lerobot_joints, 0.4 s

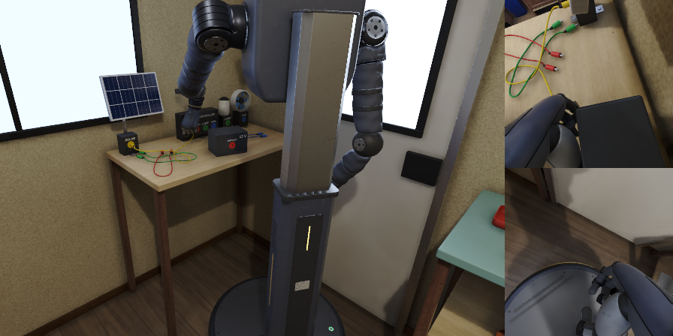R joints -16 6 -22 54 2 -34 93, 160 -139 518, -16 61 -78, 28 -73 -63, 11, tips 18 29 106, 18 65 108, 6 43 74, -10 40 66, -22 39 59. L joints 52 10 -39 34 25 -83 158, 663 253 836, 47 -19 -86, 65 -58 48, 0, tips 14 -37 105, 18 -58 108, 7 -45 63, -10 -43 56, -22 -42 51. Torso joints 816. Base. Camera -851 361 1319, 88 -25 -40, -25 -97 3
{"right_j1.pos": -16.4, "right_j2.pos": 6.0, "right_j3.pos": -21.7, "right_j4.pos": 54.1, "right_j5.pos": 1.7, "right_j6.pos": -33.9, "right_j7.pos": 92.6, "right_grip.pos": 11, "right_thumb_x.pos": 17.6, "right_thumb_y.pos": 28.7, "right_thumb_z.pos": 106.5, "right_index_x.pos": 17.7, "right_index_y.pos": 65.1, "right_index_z.pos": 107.6, "right_middle_x.pos": 6.1, "right_middle_y.pos": 43.5, "right_middle_z.pos": 74.4, "right_ring_x.pos": -9.9, "right_ring_y.pos": 40.2, "right_ring_z.pos": 66.1, "right_little_x.pos": -21.6, "right_little_y.pos": 39.2, "right_little_z.pos": 59.4, "left_j1.pos": 52.0, "left_j2.pos": 10.0, "left_j3.pos": -39.2, "left_j4.pos": 34.5, "left_j5.pos": 25.2, "left_j6.pos": -82.9, "left_j7.pos": 157.6, "left_grip.pos": 0, "left_thumb_x.pos": 13.6, "left_thumb_y.pos": -37.4, "left_thumb_z.pos": 105.1, "left_index_x.pos": 18.4, "left_index_y.pos": -57.7, "left_index_z.pos": 107.7, "left_middle_x.pos": 6.6, "left_middle_y.pos": -44.9, "left_middle_z.pos": 62.9, "left_ring_x.pos": -10.4, "left_ring_y.pos": -43.1, "left_ring_z.pos": 55.8, "left_little_x.pos": -21.9, "left_little_y.pos": -41.6, "left_little_z.pos": 51.3, "t1.pos": 815.8, "forward.pos": 0.0, "left.pos": 0.0, "turn_left.pos": 0.0}

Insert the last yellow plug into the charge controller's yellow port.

{"right_j1.pos": -16.7, "right_j2.pos": 6.2, "right_j3.pos": -21.7, "right_j4.pos": 54.7, "right_j5.pos": 1.8, "right_j6.pos": -34.1, "right_j7.pos": 92.6, "right_grip.pos": 11, "right_thumb_x.pos": 17.6, "right_thumb_y.pos": 29.1, "right_thumb_z.pos": 106.7, "right_index_x.pos": 17.6, "right_index_y.pos": 65.2, "right_index_z.pos": 107.6, "right_middle_x.pos": 6.0, "right_middle_y.pos": 43.5, "right_middle_z.pos": 74.5, "right_ring_x.pos": -9.9, "right_ring_y.pos": 40.1, "right_ring_z.pos": 65.4, "right_little_x.pos": -21.4, "right_little_y.pos": 39.3, "right_little_z.pos": 60.2, "left_j1.pos": 46.6, "left_j2.pos": 15.6, "left_j3.pos": -43.5, "left_j4.pos": 49.4, "left_j5.pos": 25.2, "left_j6.pos": -83.0, "left_j7.pos": 156.7, "left_grip.pos": 0, "left_thumb_x.pos": 22.3, "left_thumb_y.pos": -61.5, "left_thumb_z.pos": 87.6, "left_index_x.pos": 24.9, "left_index_y.pos": -32.4, "left_index_z.pos": 87.5, "left_middle_x.pos": 6.6, "left_middle_y.pos": -44.9, "left_middle_z.pos": 62.8, "left_ring_x.pos": -10.7, "left_ring_y.pos": -43.5, "left_ring_z.pos": 55.5, "left_little_x.pos": -21.5, "left_little_y.pos": -41.6, "left_little_z.pos": 51.4, "t1.pos": 814.5, "forward.pos": 0.5, "left.pos": 0.0, "turn_left.pos": 0.0}
